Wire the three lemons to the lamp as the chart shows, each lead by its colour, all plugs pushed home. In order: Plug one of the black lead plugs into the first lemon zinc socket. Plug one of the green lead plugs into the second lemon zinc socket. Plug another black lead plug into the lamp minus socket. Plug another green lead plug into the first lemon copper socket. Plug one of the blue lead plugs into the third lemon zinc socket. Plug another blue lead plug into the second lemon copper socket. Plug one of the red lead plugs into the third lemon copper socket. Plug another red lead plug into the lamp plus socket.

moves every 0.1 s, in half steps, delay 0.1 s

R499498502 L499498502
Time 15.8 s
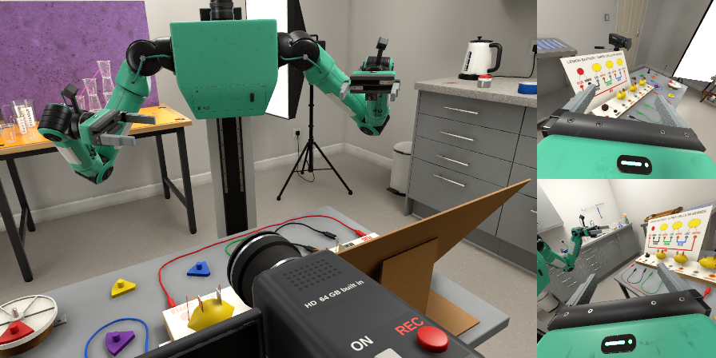C523 R425559462599509490488516402110e348608540 L558546477465518408407502536110e595591599

B500500506
B500500521
B500500539
B500500551
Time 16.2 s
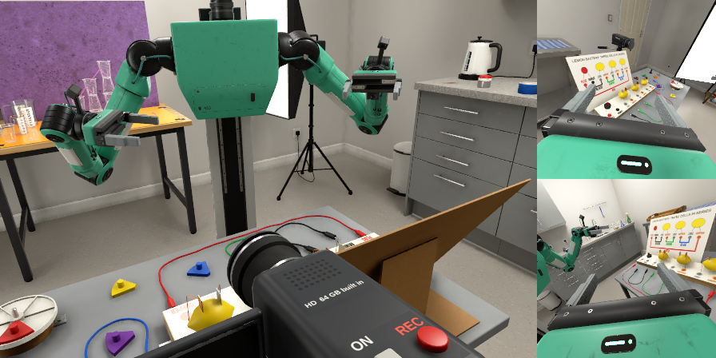C523 R431559460600509495494516401110e351608533 L563546482471519406405502530110e594591607

B500500551
B500500541
B500500523
L498498500
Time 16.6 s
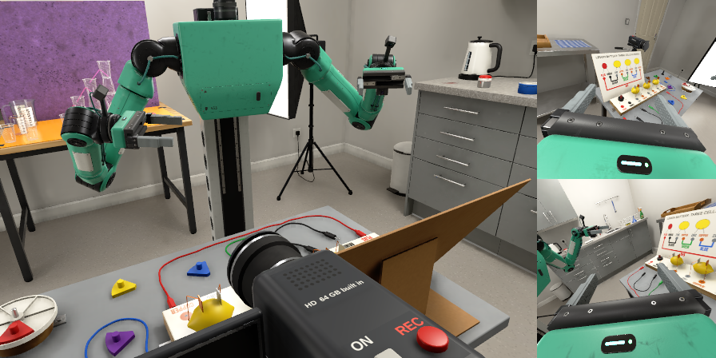C523 R446559458599509507506516401110e358608521 L575546495482518403402502519110e590591623

hold
hold
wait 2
R500496502
R506492500499498496500
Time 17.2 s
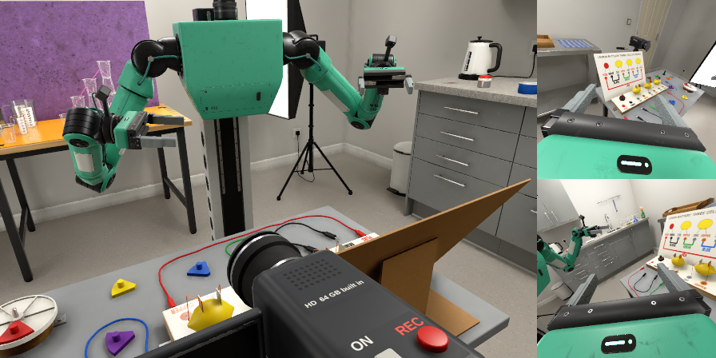C523 R446559458599509507506516401110e358608521 L575546495482519403402502519110e590591623

R515482500498496490500e503498489
R525472500496496484500e502496483
R533462500493496481500e504494474
R543454500494494477500e510496467
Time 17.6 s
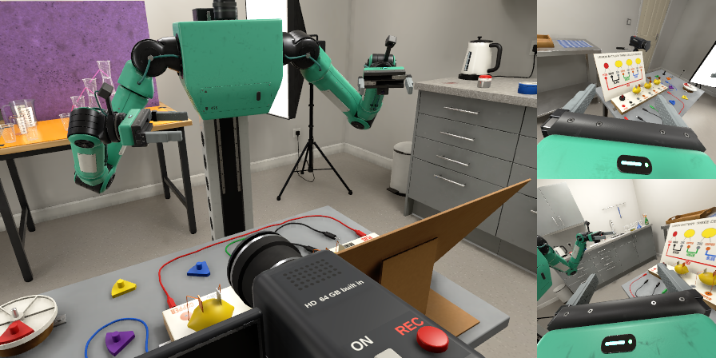C523 R451554457600499510510513401110e359608518 L575546495482519403402502519110e590591623

R549444496495492470500e513492460
R554438495496494468500e516490457
R558434492498496466500e517486452
R561434489501498465500e517484446
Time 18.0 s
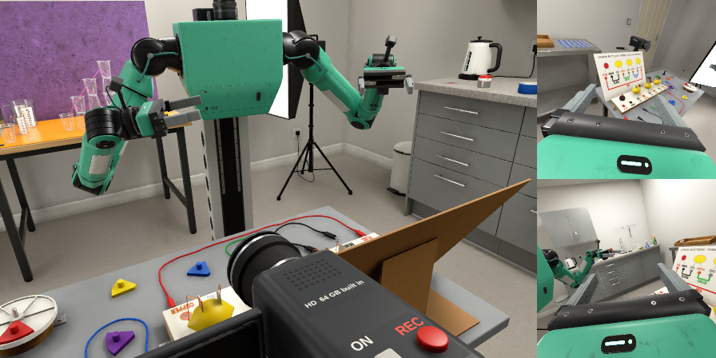C523 R463542456596478515517507402110e362605508 L575546495482519403402502519110e590591623

R564436484506500466500e516480442
R568442477509504469500e518476440
R573452469512510474500e519470437
R579468462518514481500e519466435
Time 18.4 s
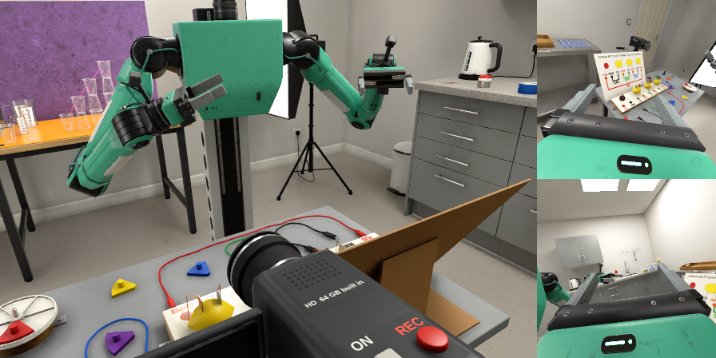C523 R478530451589456510516509402110e366600495 L575546495482519403402502519110e590591623

R586486456522518488500e519462435
R591508451522522499500e519456435
R593532452523524511500e519452435
R598552463526520520500e523450436
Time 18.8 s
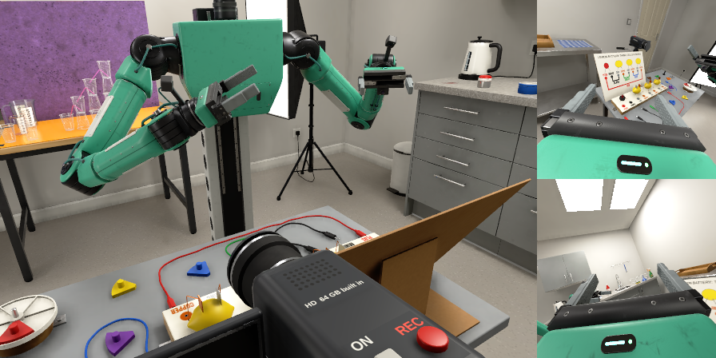C523 R497531441589455491502524403110e370591482 L575546495482519403402502519110e590591623

R604566486525514527500e532448436
R607574515524508529500e538446437
R603582532523504533500e542444438
R594592536519502536500
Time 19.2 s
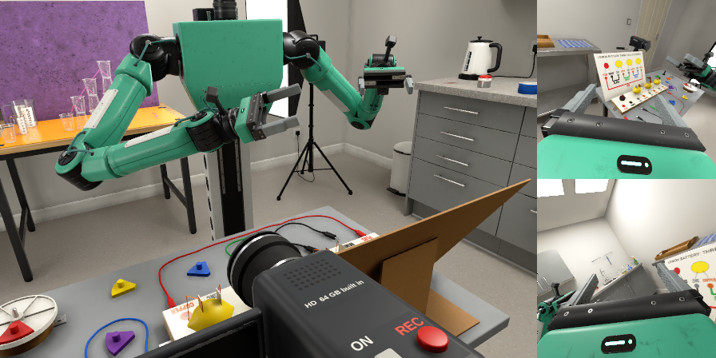C523 R519546442595476478489539409110e378582470 L575546495482519403402502519110e590591623

R577602536515504542500
R558608535511506545500
R540612527507508546500
R521614519503510547500
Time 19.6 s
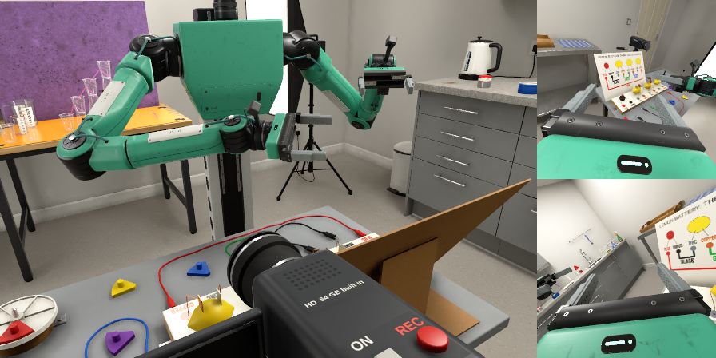C523 R533569449596507473473541413110e387569460 L575546495482519403402502519110e590591623

R505610511499510546500e534434463
R488602503497512544500e531432466
R475594492494512543500e528432470
R466586488493512539500e525440477
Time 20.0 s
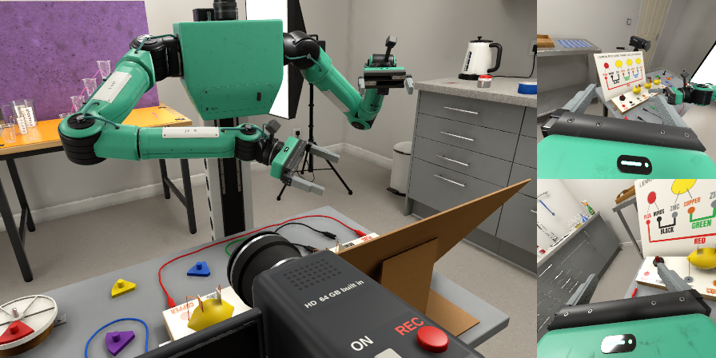C523 R531592449587535465454527415110e393557453 L575546495482519403402502519110e590591623

R461574483493512537500e522446480
R458562480492512533500e523452484
R457550478491512529500e517460487
R462538481491510523500e514466490
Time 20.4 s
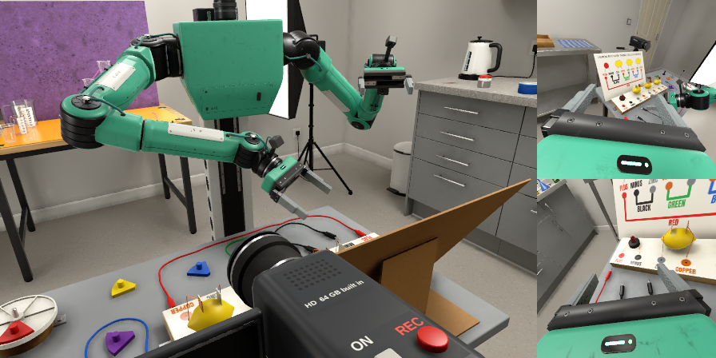C523 R523605445573552455443509419110e397547450 L575546495482518403402502519110e590591623

R467528484494508518500e513472493
R474518488495506514500e507478494
R484510492498502509500e503488497
R491504498e504494499
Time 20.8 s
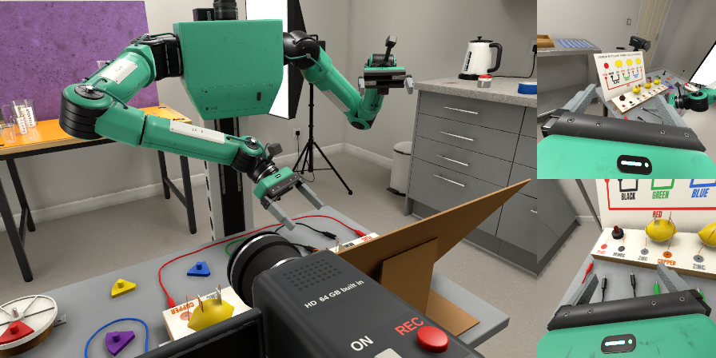C523 R518610442565557450439500421110e398543449 L575546495482519403402502519110e590591623

hold
R499498502
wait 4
R497496503
hold
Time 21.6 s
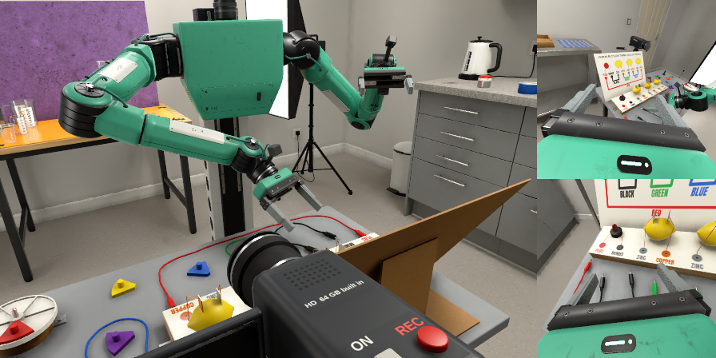C523 R518610442565557450439500421110e398543449 L575546495482519403402502519110e590591623

hold
hold
R498504500500502500491
R500514498500502500467
R503526495
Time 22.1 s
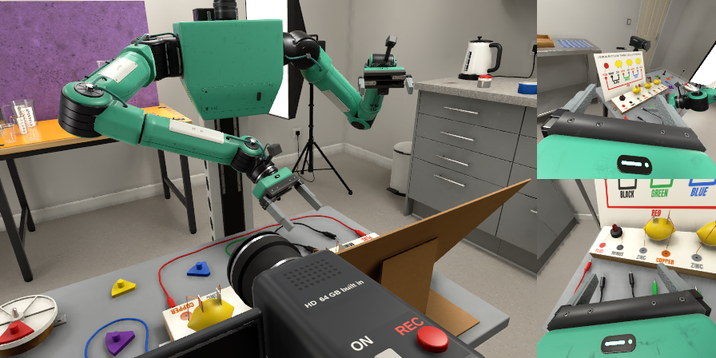C523 R518611442565558450439500421095e399544449 L575546495482519403402502519110e590591623

R506536492500500500467
R506542492
R506544492500500500478
R506544490
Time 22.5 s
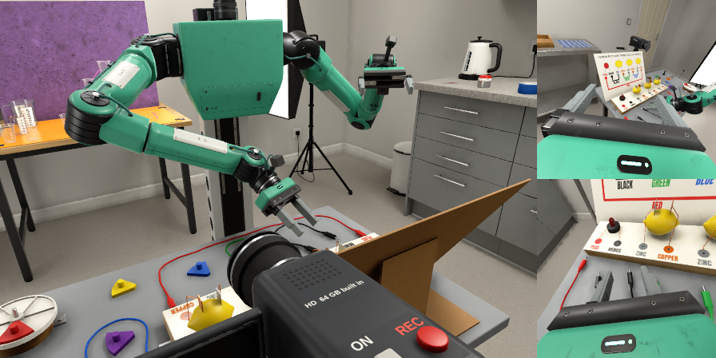C523 R519619440565558450439500421041e401549450 L575546495482519403402502519110e590591623

R506542490
R506536492
R505528497
R503516497
